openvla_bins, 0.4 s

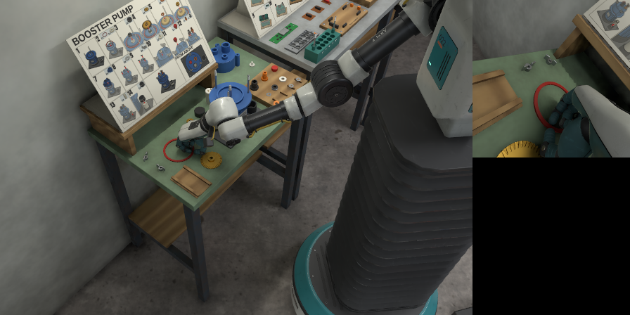R -141 -14 1463, 0 64 77, -97 -18 15, 2, tips 17 32 106, 19 54 107, 6 44 74, -10 40 66, -21 39 60. Base. Camera 1898, 0 -63 -77

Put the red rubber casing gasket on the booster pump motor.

128 128 128 128 128 128 0 128 132 127 128 127 127 128 128 125 128 128 126 129 128 126 128 128 128
